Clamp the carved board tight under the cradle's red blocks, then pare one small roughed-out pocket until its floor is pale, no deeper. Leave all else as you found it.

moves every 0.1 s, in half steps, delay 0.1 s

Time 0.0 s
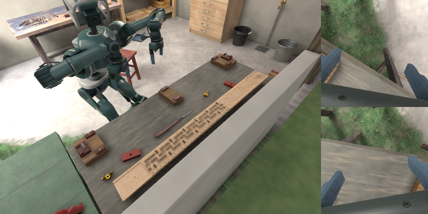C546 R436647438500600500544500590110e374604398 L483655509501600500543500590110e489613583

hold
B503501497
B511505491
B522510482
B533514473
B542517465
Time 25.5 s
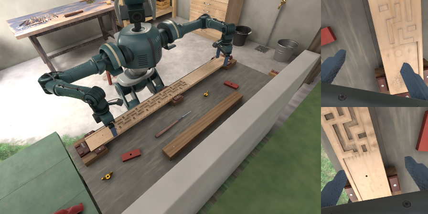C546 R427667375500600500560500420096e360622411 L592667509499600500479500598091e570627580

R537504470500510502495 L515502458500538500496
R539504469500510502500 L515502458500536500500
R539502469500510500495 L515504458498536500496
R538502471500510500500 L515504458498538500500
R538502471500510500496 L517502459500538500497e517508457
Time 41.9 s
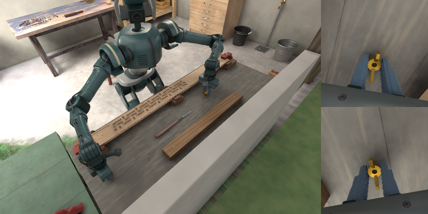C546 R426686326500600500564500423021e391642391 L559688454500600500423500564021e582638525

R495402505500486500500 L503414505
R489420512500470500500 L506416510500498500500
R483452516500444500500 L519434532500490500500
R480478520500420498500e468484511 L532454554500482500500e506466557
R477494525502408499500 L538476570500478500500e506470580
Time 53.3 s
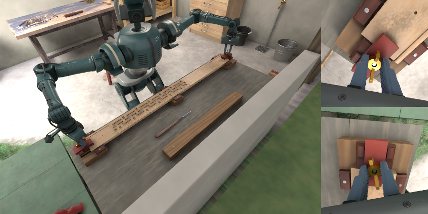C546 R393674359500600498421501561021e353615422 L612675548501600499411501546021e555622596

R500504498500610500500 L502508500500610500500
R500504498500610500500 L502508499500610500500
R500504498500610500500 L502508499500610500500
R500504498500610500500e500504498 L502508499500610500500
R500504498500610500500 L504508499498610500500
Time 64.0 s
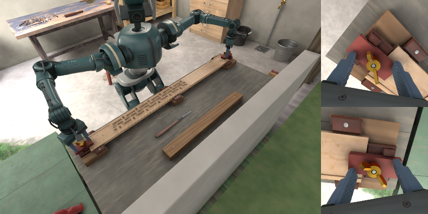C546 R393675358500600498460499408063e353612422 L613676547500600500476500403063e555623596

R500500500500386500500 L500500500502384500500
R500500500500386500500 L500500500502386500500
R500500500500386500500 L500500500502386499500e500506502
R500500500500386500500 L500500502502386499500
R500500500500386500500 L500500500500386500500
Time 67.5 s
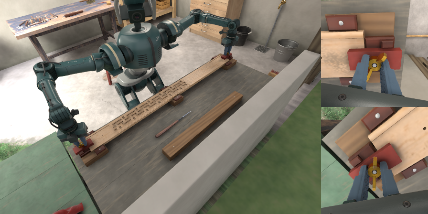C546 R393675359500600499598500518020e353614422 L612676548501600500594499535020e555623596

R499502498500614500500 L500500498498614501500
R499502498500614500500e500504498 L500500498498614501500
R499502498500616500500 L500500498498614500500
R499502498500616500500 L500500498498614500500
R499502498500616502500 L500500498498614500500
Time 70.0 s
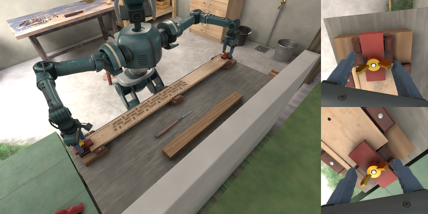C546 R393675358500600499530499405063e353613422 L613676548500600500547500412063e555623596

R500500500500386500500 L500500500500386498500
R500500500500386500500 L500502500500386498500e500504502
R500500500500386500500 L500500500500386500500
R500500500500386500500 L500500500500386500500
R500500500500386500500e498510501 L500500500502386500500
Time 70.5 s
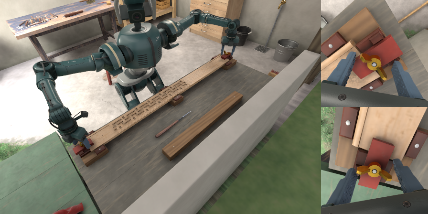C546 R393675358500600498595499468063e353613422 L613676547501600500599499486063e555623596

R500500500500384500500 L500500500502384500500
R502500500500386500500 L500500500500386500500
R500500500500386500500 L500500500500386500500
R500500500500386500500 L500500500500386500500
R500500500500384500500 L500500500500384500500e500506502
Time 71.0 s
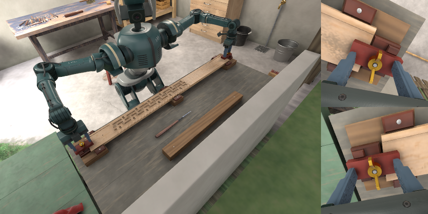C546 R393675358500600498569501573063e353614422 L613676548501600500554500584063e555623596

R500500500500384500500 L500500500500386500500
R500500500500386500500 L500500500502386500500
R500500500500386500500 L500500500502386500500
R500500500500386500500 L500500500500386500500
R500500500500386500500 L500500500500386500500
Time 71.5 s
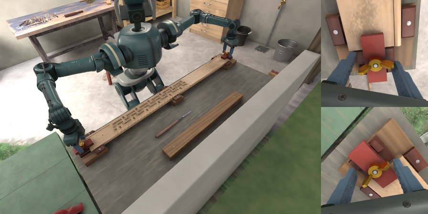C546 R393675358500600499471501596063e353614422 L613676547500600500455500589063e555623596

R500500500498386500500e498508501 L500500500500386500500
R500500500498386500500 L500500500502386500500e500506502
R500500500500386500500 L500500500502386500500
R500500500500386502500 L500500498500386498500
R500500498500386500500 L500500500500386498500
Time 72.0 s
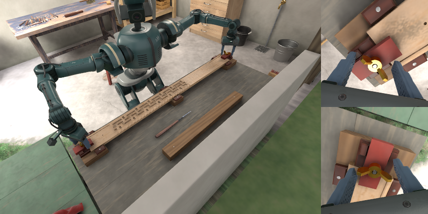C546 R393675358500600499403501524063e353616422 L613676547500600500400500506063e555623596

R500500500500394500460 L500500502502394500460
R500500500500432500460 L500500500500432500460
R500500500500474500460 L500500498500474500460
R500500500500496500460 L500500500500496500460
R500500500500500500460 L500500500500500500460
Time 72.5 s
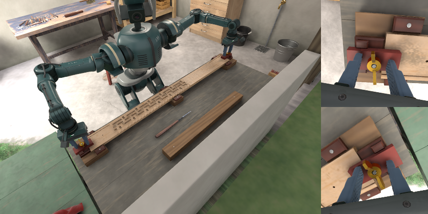C546 R393675358500600498407500463037e353616422 L613676547501600500415500447038e555622596

L500500500500500500467
hold
hold
hold
hold
R500500500500546500500 L500500500500546500500
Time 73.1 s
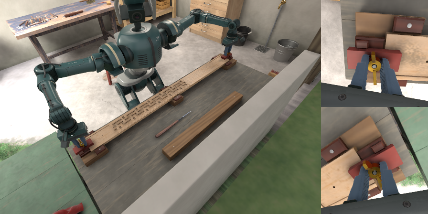C546 R393676358500600498407499463020e353616422 L613676548501600500415500447020e555622596

R500500500500594500500 L500500500500592500500e500508502
R500500500500612500500 L500500500498612500500
R500500500500614500500 L500500500498614501500
R500500500500614500500 L500500500498614501500
R500500500500616500500 L502500500500616502500
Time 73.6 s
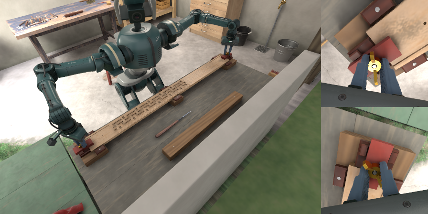C546 R393676358500600499406501535020e353615422 L612676547501600500401501517020e555623596

R500500500500614500500e500504498 L502500500500614500500
R502500500500614500500 L502500500500614500500
R502500499500614500500 L502500499498616500500
R502498499500614500500 L502500499498616501500e505506497
R502498499500614500500 L504500499498614501500
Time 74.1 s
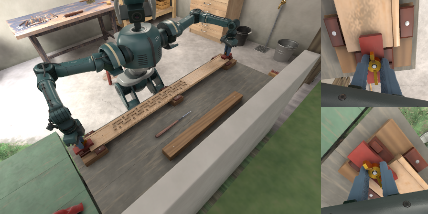C546 R392676359500600499483501598020e353615422 L612676548501600500466500594020e555622596

R502498499500614500500 L505498497498614500500
R502498499500616500500 L505498497498614500500
R501498496500616500500 L503498497498616500500
R501498496500614500500 L503498497496614499500
R501498496500614500500 L503498497496614499500e500506502
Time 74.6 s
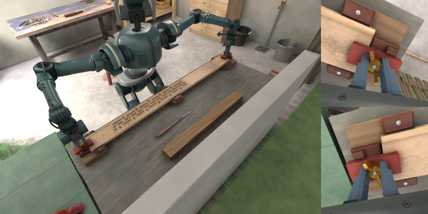C546 R393676359500600499576501565020e353614422 L612677548500600501563499577020e555623596

R501498496498616500500e500504498 L503498495496616499500
R501498496498614500500 L503498495498616500500
R499498496498614500500 L501498494498614501500
R499498496500614500500 L501498494498614501500
R499498496500616500500 L501498494498616501500
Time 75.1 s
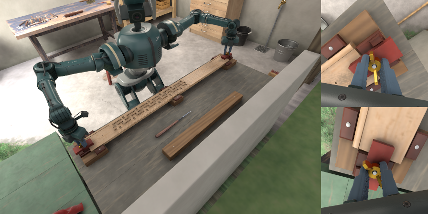C546 R393676359500600499591499458020e353614422 L613677548501600501597499474020e555623596

R499498496500616502500 L499498496498616501500
R499498496500616502500 L499498496498616501500
R497498497500614502500 L499498496498614501500e505506497
R497498497500614502500 L499498496497614503500
R497498497500614502500 L499498496497614503500
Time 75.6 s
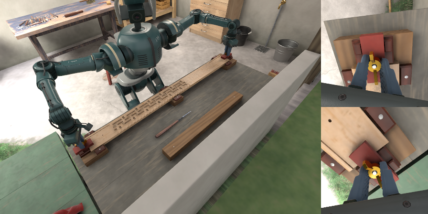C546 R393676359501600499509499400020e354612422 L613677548501600500526500404020e555623596

R496498499500614502500e500500500 L499498498498614501500
R496498499500608502500 L499498498498608500500
R496498499500568500500 L499498498500568500500
R498498500500526500500 L499498498500526500500
hold
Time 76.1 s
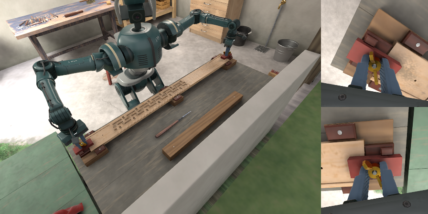C546 R393676358501600498434499425020e354612422 L613677548501600500447501415020e555623596

hold
R498498500500500500540 L498498500500500502540
R498500500500492500540 L498500500500492502540
R498500500500454500540 L500500500500452500538
R500502500500412500533 L500502500500410498500
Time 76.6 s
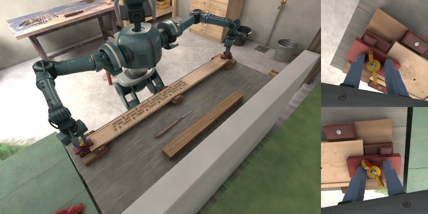C546 R393676358501600498437499422035e353612422 L613677547500600500451500413038e555623596

R500500500500390500500 L500500502502390500500e500506502
R500500500500386500500 L500500502502388500500
R502500500500386500500 L502500500500386500500
R500500502500386500500 L500500500500386498500
R500500502500386500500 L500500500502386500500
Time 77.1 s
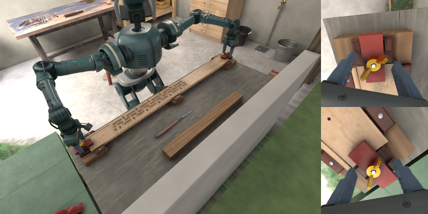C546 R393676358500600499521498402063e354612422 L613677548500600500538500407063e555623596

R500500500500386500500 L500500500502386500500
R500500500500384500500e498510500 L500500500500386500500e500504500
R500500500500386500500 L500500500500386500500
R500500500498386500500 L500500500502384500500
R502500500500384500500 L500500500502384500500
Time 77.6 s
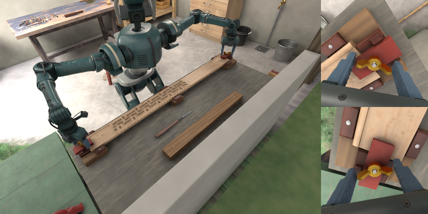C546 R393676358500600499595499469063e353614422 L613677548501600499599499485063e555623596

R500500500500384500500 L500500500502386500500
R500500498500386500500 L500500500500386500500e500504502
R500500500500386500500 L500500500500386500500
R500500500500386500500 L500500500500386500500
R500500500500386500500e498510501 L500500500502386500500
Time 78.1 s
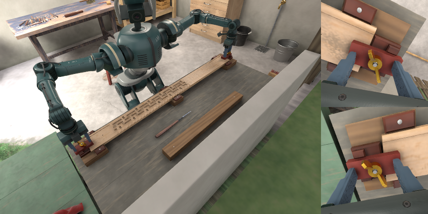C546 R393676358500600499568501574063e353614422 L613677548500600500554500584063e555623596

R500500500500386500500 L500500500502384500500
R500500500500386500500 L500500500502386500500
R500500500500386500500 L500500500500386500500
R500500500498384500500 L500500500500386498500e500506502
R500500500498386500500 L500500500502386499500
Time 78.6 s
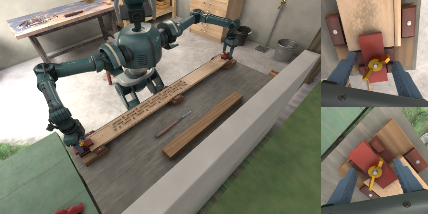C546 R393676358500600499471501596063e353615422 L613677548500600500455500589063e555622596

R500498500500386500500 L500500500502386500500
R500498500500386500500 L500500500500386500500
R500500500500386500500 L500500500500386500500
R500500500500386500500 L498500500500386500500
R500500500500386500500 L500500500500386500500
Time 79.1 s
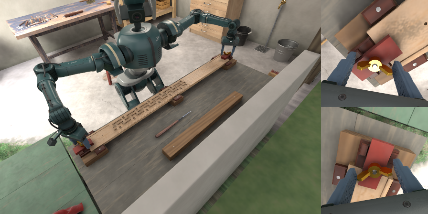C546 R393676359500600499403501523063e353615422 L613677547500600500400500506064e555623596

R500500500500394500460 L497502505502392500460e500506502
R500500500498432500460 L500500502502432500460
R500500498500474500460 L500500498502474500460
R500500500500496500460 L500500500500496500460
R500500500500500500460 L500500500500500500460
